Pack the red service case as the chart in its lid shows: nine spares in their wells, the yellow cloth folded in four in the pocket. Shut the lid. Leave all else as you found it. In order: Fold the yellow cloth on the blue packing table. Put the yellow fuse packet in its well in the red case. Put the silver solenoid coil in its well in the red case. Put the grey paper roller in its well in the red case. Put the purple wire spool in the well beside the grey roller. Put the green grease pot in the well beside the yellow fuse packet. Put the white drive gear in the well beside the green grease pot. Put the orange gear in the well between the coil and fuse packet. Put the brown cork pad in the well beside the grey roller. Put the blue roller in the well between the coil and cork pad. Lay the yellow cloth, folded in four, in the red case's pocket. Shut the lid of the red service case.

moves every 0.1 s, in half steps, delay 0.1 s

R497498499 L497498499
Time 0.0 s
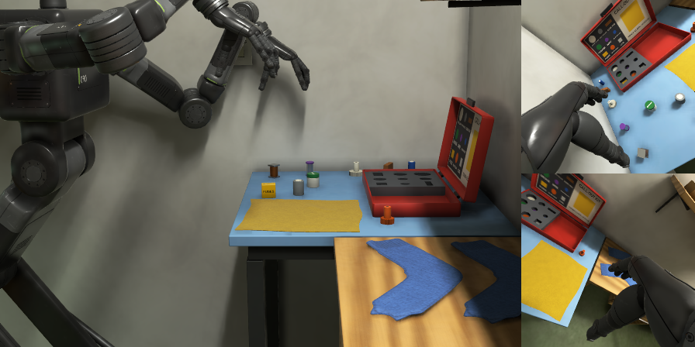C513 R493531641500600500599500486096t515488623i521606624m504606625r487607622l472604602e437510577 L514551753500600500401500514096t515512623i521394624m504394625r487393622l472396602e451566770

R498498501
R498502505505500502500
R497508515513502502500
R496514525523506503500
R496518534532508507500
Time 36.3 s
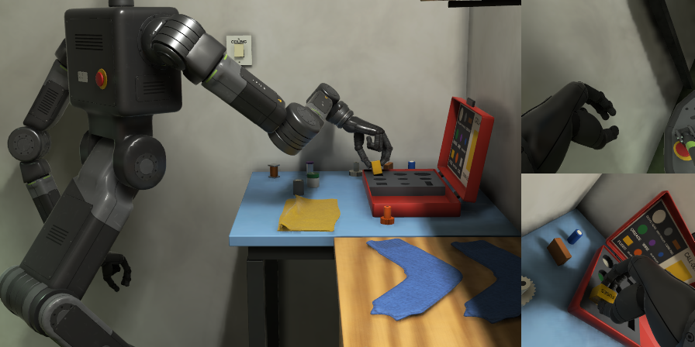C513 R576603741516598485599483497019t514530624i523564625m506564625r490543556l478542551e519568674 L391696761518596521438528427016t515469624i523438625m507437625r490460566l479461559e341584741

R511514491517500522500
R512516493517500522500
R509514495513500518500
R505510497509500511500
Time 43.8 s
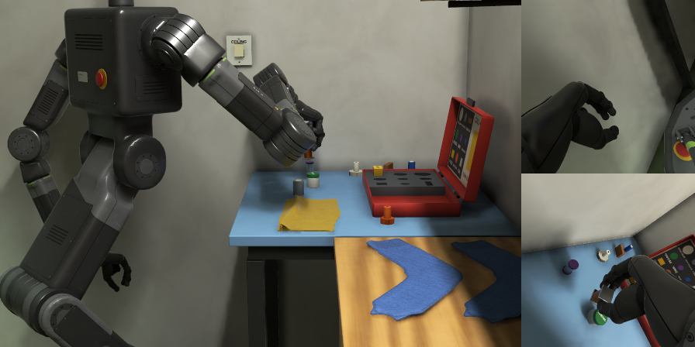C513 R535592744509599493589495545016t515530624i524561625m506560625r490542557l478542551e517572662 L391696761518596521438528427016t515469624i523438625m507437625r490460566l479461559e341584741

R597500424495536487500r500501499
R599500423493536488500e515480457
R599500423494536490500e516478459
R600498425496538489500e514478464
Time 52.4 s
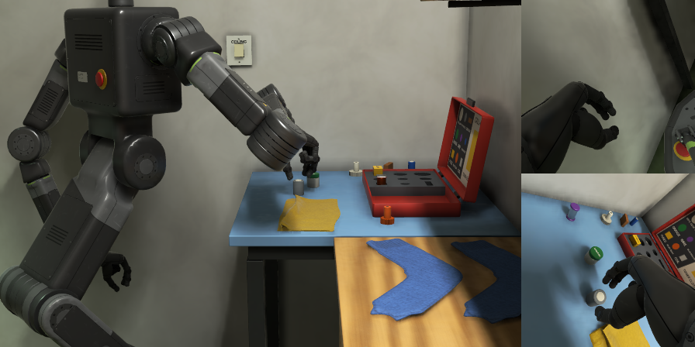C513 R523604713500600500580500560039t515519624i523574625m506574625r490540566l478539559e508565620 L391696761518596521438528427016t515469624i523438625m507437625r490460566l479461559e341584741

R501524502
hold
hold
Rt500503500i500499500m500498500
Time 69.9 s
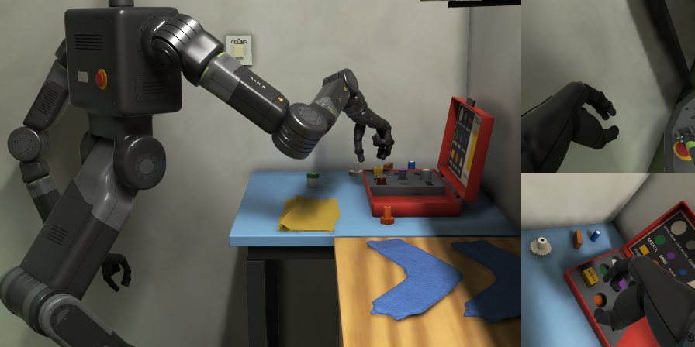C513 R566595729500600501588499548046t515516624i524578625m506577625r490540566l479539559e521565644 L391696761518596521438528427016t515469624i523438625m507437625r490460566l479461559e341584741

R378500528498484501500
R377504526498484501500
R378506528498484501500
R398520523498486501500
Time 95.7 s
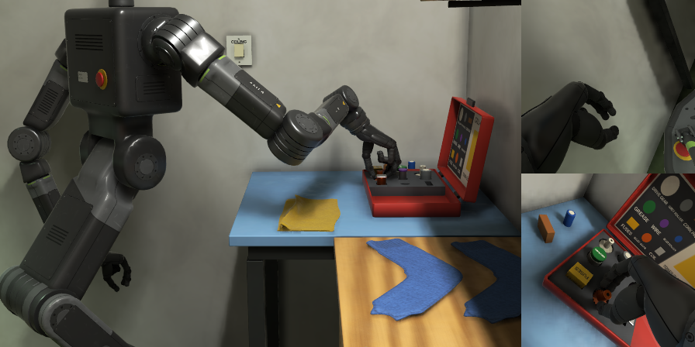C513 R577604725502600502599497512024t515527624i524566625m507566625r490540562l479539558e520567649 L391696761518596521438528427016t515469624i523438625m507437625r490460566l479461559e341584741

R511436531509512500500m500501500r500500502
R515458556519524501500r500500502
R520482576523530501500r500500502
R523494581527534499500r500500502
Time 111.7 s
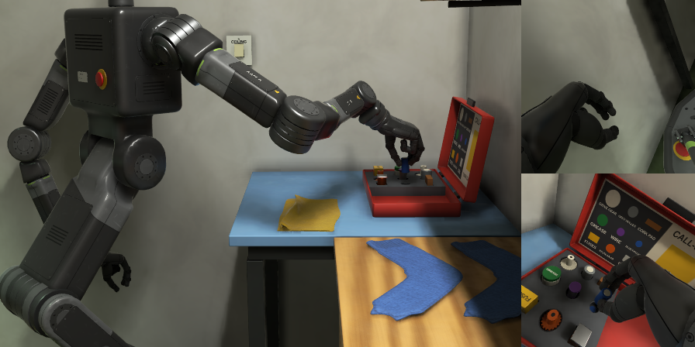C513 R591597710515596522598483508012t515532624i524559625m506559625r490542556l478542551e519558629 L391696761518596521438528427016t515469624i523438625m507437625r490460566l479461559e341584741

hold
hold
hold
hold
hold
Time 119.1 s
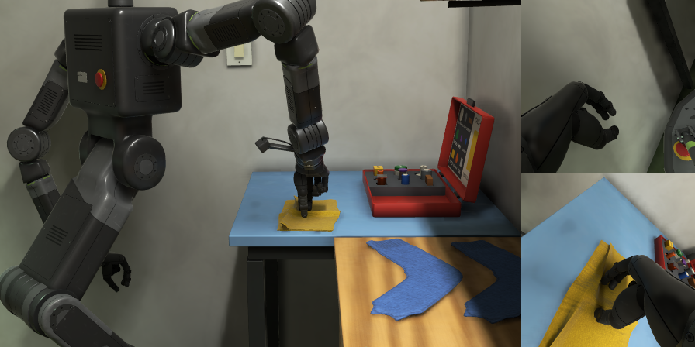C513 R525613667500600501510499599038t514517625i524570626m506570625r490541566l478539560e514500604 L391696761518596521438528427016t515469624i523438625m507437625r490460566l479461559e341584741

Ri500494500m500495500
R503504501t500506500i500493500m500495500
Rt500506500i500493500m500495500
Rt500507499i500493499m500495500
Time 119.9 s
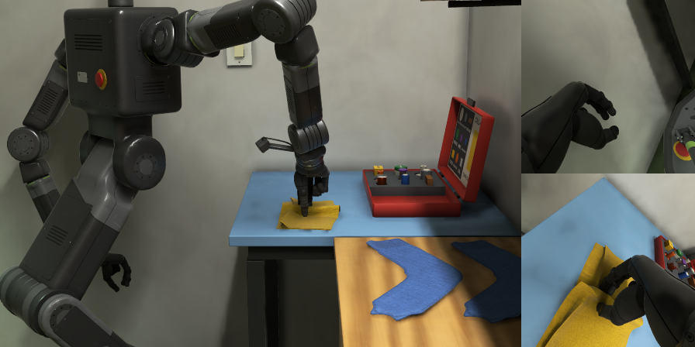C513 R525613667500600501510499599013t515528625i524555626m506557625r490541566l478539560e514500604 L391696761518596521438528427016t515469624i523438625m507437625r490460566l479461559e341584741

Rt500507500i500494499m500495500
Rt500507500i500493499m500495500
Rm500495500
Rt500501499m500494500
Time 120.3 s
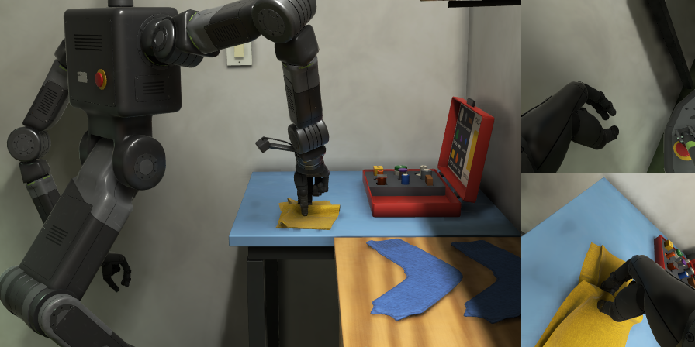C513 R525613666500600501510499599003t515532625i525549625m506552626r490541566l478539560e514499604 L391696761518596521438528427016t515469624i523438625m507437625r490460566l479461559e341584741

Rt501513497i498496499m499495498
Rt503528489i496489495m498489493r500500498l501501498
Rt505542480i493483491m498484488r500500497
Rt506544476i491482490m497481487r500500497l501500497
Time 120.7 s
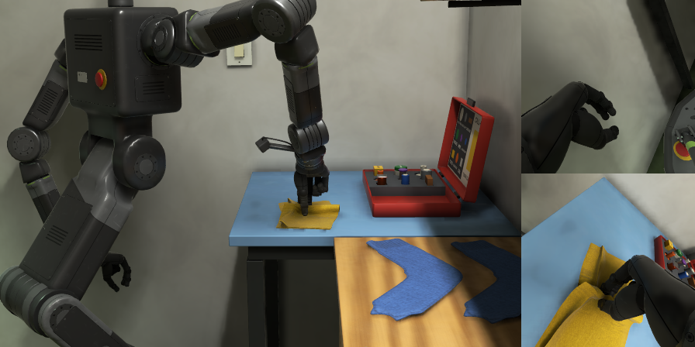C513 R525613666500600501510499599000t515533625i526546624m508549625r490541564l479539559e514499604 L391696761518596521438528427016t515469624i523438625m507437625r490460566l479461559e341584741

Rt506544477r500500497l501500497
R502500503r500500497
R502496503i492481490r500500497l500500498
R502490503m498479487r500500497l500500498
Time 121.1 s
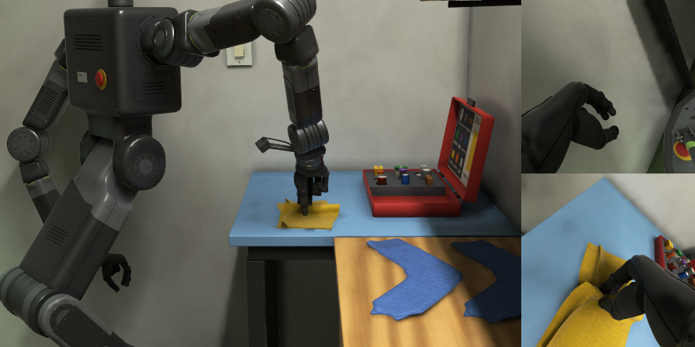C513 R525613666500600501510499599000t515535625i524547625m506550626r490540561l479540555e514499604 L391696761518596521438528427016t515469624i523438625m507437625r490460566l479461559e341584741

R502480503l500500498
R502464503r500501497l500501498
R499450503l500501498
R499448503t506544476
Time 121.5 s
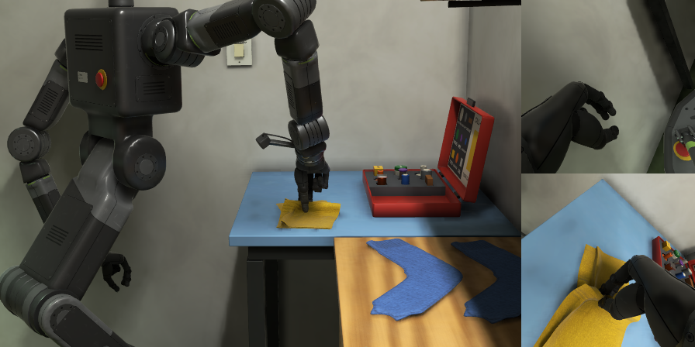C513 R525608666500600501510499599000t514535625i524547625m506550626r490541557l478540552e513493605 L391696761518596521438528427016t515469624i523438625m507437625r490460566l479461559e341584741

R499452503r500501499l500501499
R502470503
Rr499502499
hold
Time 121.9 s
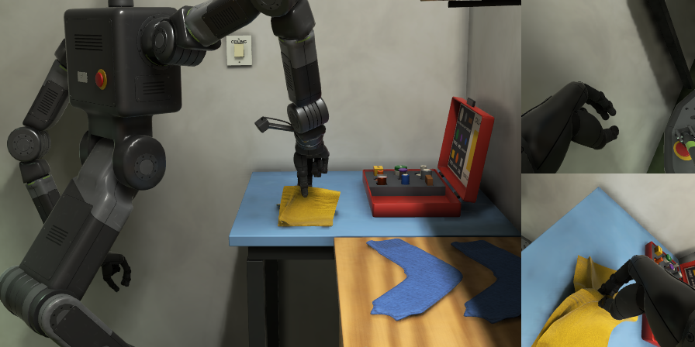C513 R525601667500600501510499599000t514535625i524547625m506550626r490542556l478541551e512487607 L391696761518596521438528427016t515469624i523438625m507437625r490460566l479461559e341584741

hold
R501498502
hold
R506482503502506499500
R516452505503514498500
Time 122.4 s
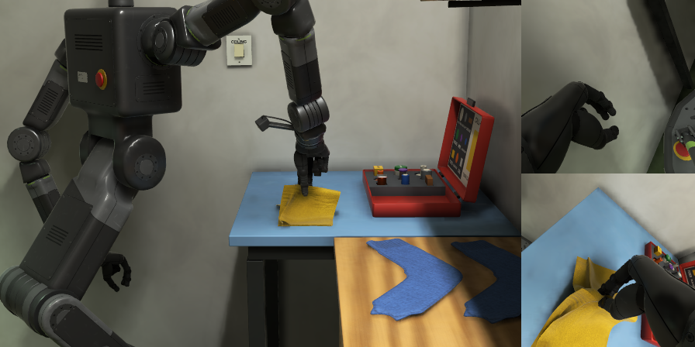C513 R525601666500600501511499599000t514535625i524547625m506550626r490543556l478541551e511486606 L391696761518596521438528427016t515469624i523438625m507437625r490460566l479461559e341584741

R530430508508524498500
R538426515510534497500
R545438523511540496500
R549448525511542496500
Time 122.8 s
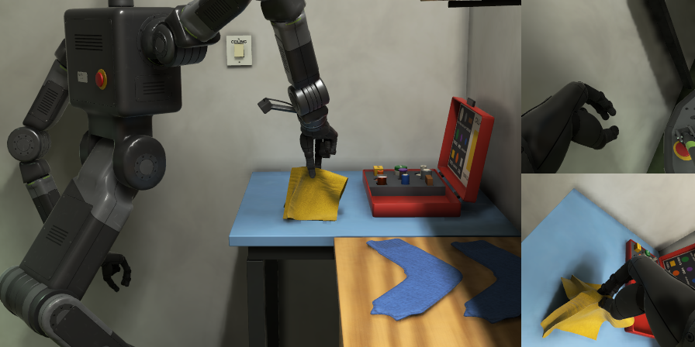C513 R532588669503600507531493595000t514535625i524547625m506550626r490543556l478541551e503480603 L391696761518596521438528427016t515469624i523438625m507437625r490460566l479461559e341584741

R551458526511542496500
R554464527511542496500
R560470526509542495500
R570474522505542497500
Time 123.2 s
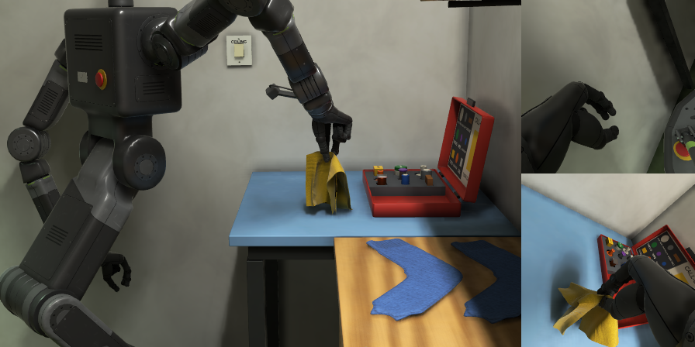C513 R542581673508599513555485582000t514535625i524547625m506550626r490543556l478541551e496491593 L391696761518596521438528427016t515469624i523438625m507437625r490460566l479461559e341584741

R582482518503544496500
R591488515502544499500
R599494513499544498500
R602496509498544501500
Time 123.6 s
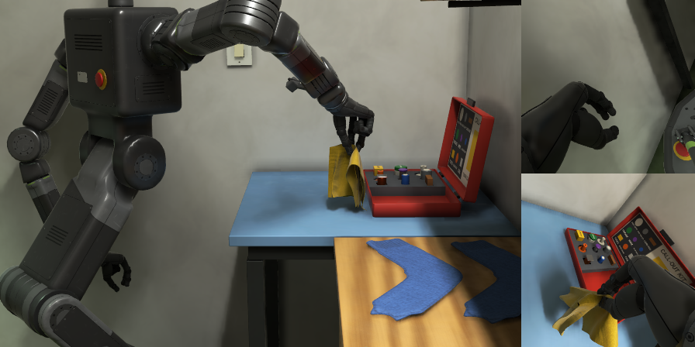C513 R558579676512599511576484563000t514535625i524547625m506550626r490543556l478541551e501503592 L391696761518596521438528427016t515469624i523438625m507437625r490460566l479461559e341584741

R600496510498544501500
R597496509500544500500
R598496511499544498500
R600498510497544499500
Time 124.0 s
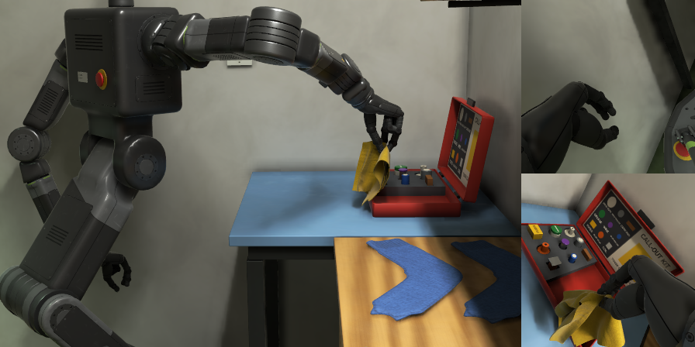C513 R577579677514599507591485539000t514535625i524547625m506550626r490543556l478541551e511514598 L391696761518596521438528427016t515469624i523438625m507437625r490460566l479461559e341584741

R600498510498544501500
R600498510498544501500
R598498511497542499500
R598500511497542499500e550542573
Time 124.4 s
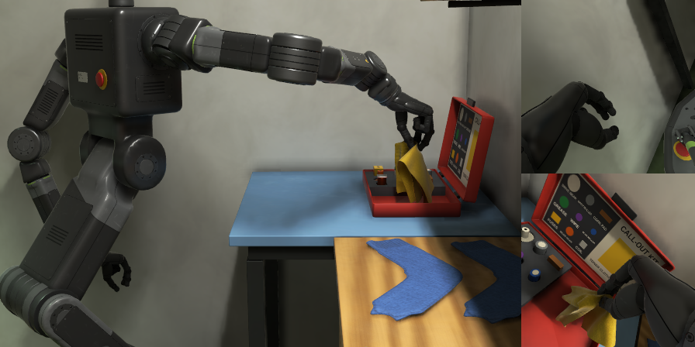C513 R596579678514599502598486512000t514535625i524547625m506550626r490543556l478541551e521525610 L391696761518596521438528427016t515469624i523438625m507437625r490460566l479461559e341584741

R581516509498536492500
R551542505498524480500
R511564503497512470500
R476570502498504464500
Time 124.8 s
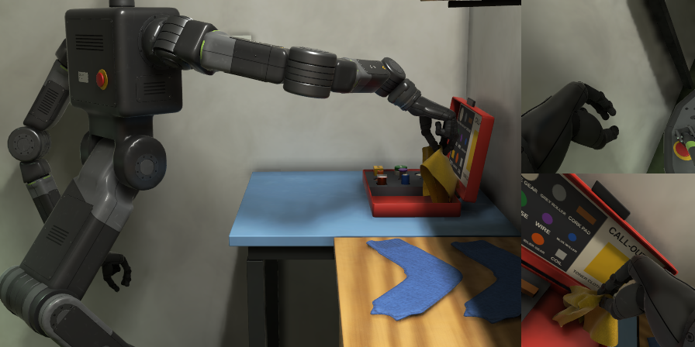C513 R607587679526597498596474494000t514535625i524547625m506550626r490543556l478541551e526531618 L391696761518596521438528427016t515469624i523438625m507437625r490460566l479461559e341584741

R450568505498500464500
R439566507497498467500
R438562508498500471500
R439558509500500475500
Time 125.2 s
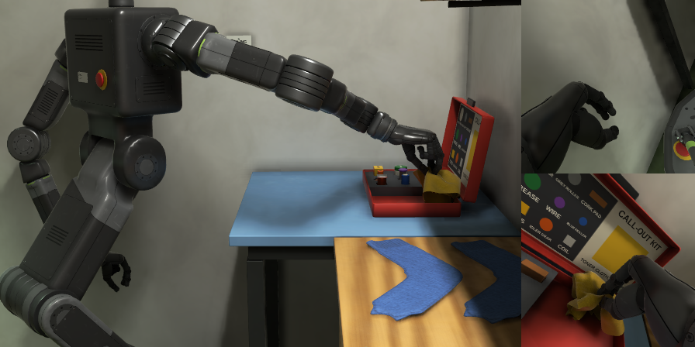C513 R598598679543590497590457495000t513535625i524547625m506550626r490543556l478541551e523536616 L391696761518596521438528427016t515469624i523438625m507437625r490460566l479461559e341584741

R436554509500500479500
R435550507499500482500
R432542506499500487500
R435532507500500491500
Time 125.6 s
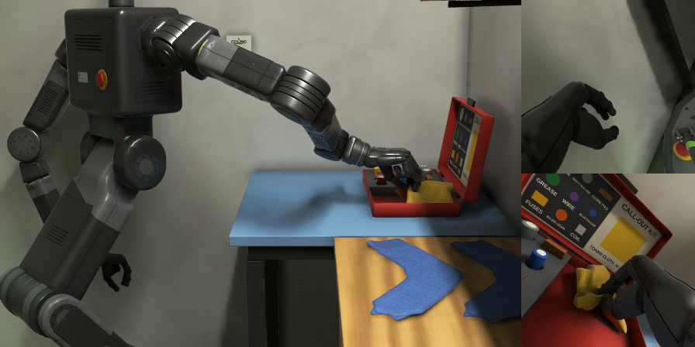C513 R586607680554584497584446495000t513535624i524547625m506551626r490543556l478541551e521543616 L391696761518596521438528427016t515469624i523438625m507437625r490460566l479461559e341584741

R450518505
R472508504499500498500
hold
hold
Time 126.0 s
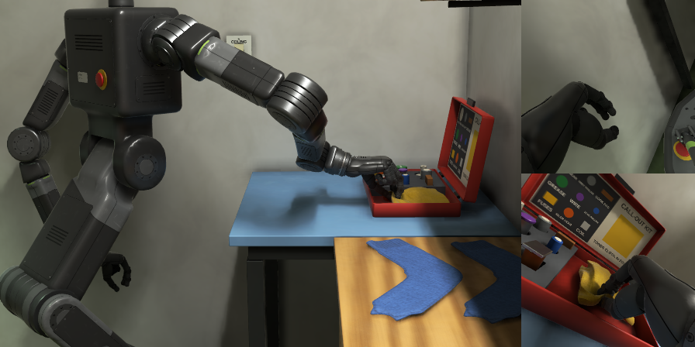C513 R579609681556583497583444495000t513535624i524547625m506551626r490543556l478541551e520545616 L391696761518596521438528427016t515469624i523438625m507437625r490460566l479461559e341584741

hold
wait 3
Rt507539480i494484491m498481487r500500501
Rt504524490i498496497m499493493r500499502l500500503
Rt502504498i501511501m500507498r500498505l501498507
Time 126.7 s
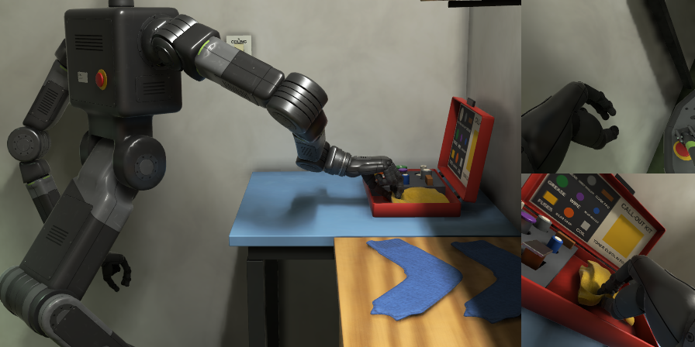C513 R580610681556583497583444495000t513536624i524547625m506551626r490543556l478541551e520545616 L391696761518596521438528427016t515469624i523438625m507437625r490460566l479461559e341584741

Rt502495500i501515501m500511499r500498508l500499505
Rt502492501i500513500m501511501
Ri499507500m500506501r500499505l500500502
Rt500498501i499501500r500500502
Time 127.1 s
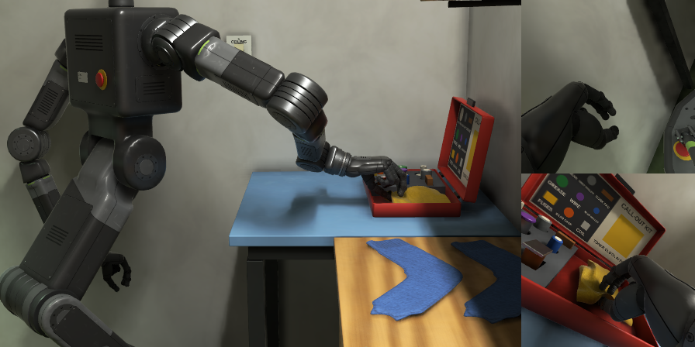C513 R580610681556583497583444495017t516531624i524564625m506563625r490540565l478540557e520545616 L391696761518596521438528427016t515469624i523438625m507437625r490460566l479461559e341584741

Rm500499500
R495494503499500503500
R486486503498500505500
R488474502500500516500t500495500i500505500m500505500
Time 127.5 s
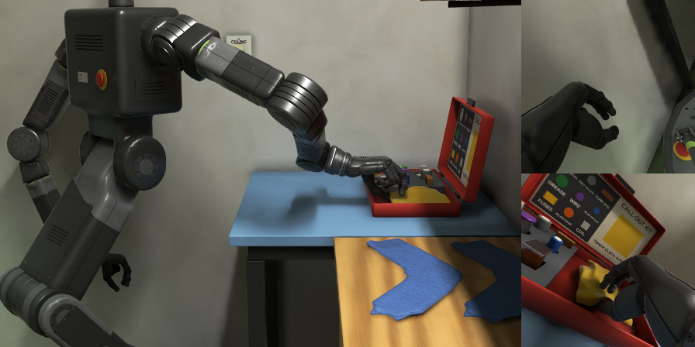C513 R578609681555584497584445495016t515531625i524563625m506562625r490540566l478540559e520544616 L391696761518596521438528427016t515469624i523438625m507437625r490460566l479461559e341584741

R497466502501500530500t500492500i500508500m500508500
R514464501501500538500t500496499i500504500m500504500
R524472502501500543500t500494499i500506500m500506500
R533490502502500545500t500497500i500503500m500503500
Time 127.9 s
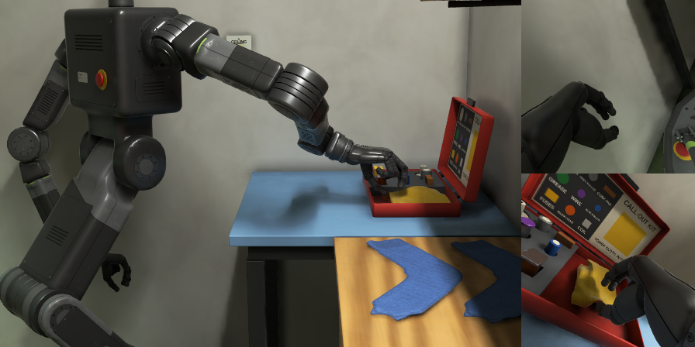C513 R578604681539592497592461495028t515525624i524569625m506569625r490540566l478540559e521537613 L391696761518596521438528427016t515469624i523438625m507437625r490460566l479461559e341584741

R537510500503500542500t500493500i500507500m500507500
R532530500504500535500
R522544502502500524500t500496500
R508524502500500509500t500499500i500499500m499500500
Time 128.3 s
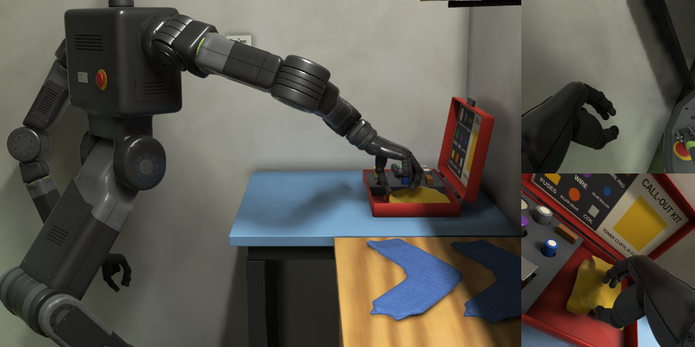C513 R584607680514599499599486494042t515518624i524576626m506576625r490540566l478540559e522536615 L391696761518596521438528427016t515469624i523438625m507437625r490460566l479461559e341584741

R501480502499500494500i500499500m500499500e501488497
R503436505499500482500t500505500i500498500l501499501e499470487
R509414508500500479500t501512498i500495499m500495499r500500498l501500499e499468487
R521408518499498482500t502522495i499490498m500490497r500500497l501500498e501480493
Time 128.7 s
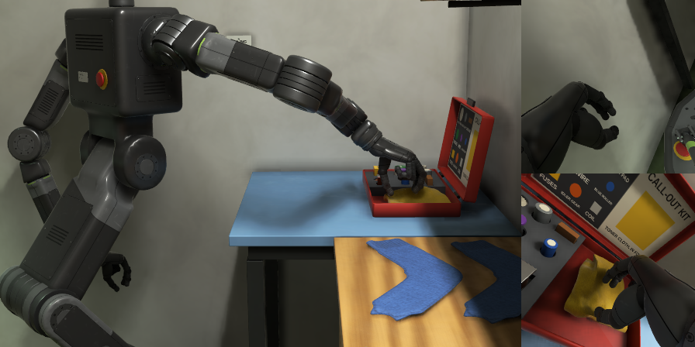C513 R585602681518598499598482494039t515521624i524574625m506575625r490540566l478539559e522533614 L391696761518596522438528427016t515469624i523438625m507437625r490460566l479461559e341584741

R536404528498494485500t500498500i500499500m500499500r500500501l500500501
R551402538498492488500t499492502i500502501m500502501
R556404542500492491500m500503502
R556404542501492493500t500500501i501500500
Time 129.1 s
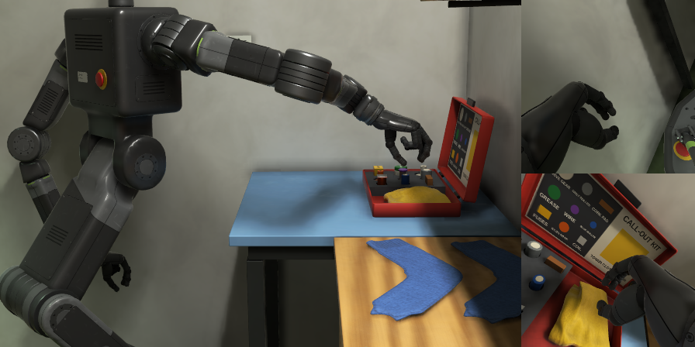C513 R592584686528596499596472498032t515524624i523571625m506572625r490540566l478539559e524531616 L391696761518596521438528427016t515469624i523438625m507437625r490460566l479461559e341584741

R556404542500492491500t500499500i500499500m500499500
R558402541500492491500t500502500
R557404544500492491500t500508499i499496500m500496499r500500498l501500499
R562408541501492490500t500501500i500499500m500499500r500500499l501500500e525488544
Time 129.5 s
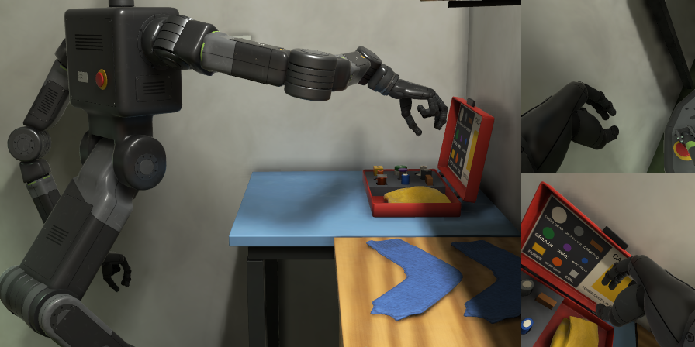C513 R604564694533594501594467504028t515526624i523570625m506570625r490540566l478539559e528531623 L391696761518596521438528427016t515469624i523438625m507437625r490460566l479461559e341584741

R566418536501492493500t501509498i500495499m500495499r500500499l500500499e526484545
R572440526501494493500t500497500i501500500m500499500r500500501l500500501
R573468516
R573488507m500501501
